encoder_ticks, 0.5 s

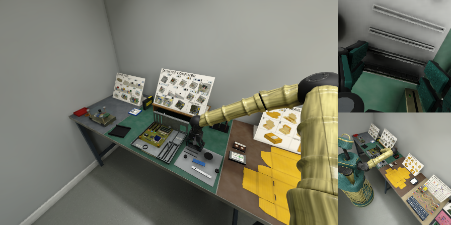R joints 116 45 37 112 -92 -53 -76, 686 -295 29, 8 -7 -99, 68 74 0, 87. Torso joints 722. Base. Head -10 35. Camera 137 -16 728, 81 -14 -57, -17 -98 0
3367,2563,2464,3327,1000,1442,1182,87,722,0,0,2048,1934,2447

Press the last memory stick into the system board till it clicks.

3404,2580,2478,3336,1047,1409,1147,83,722,0,0,2048,1936,2447
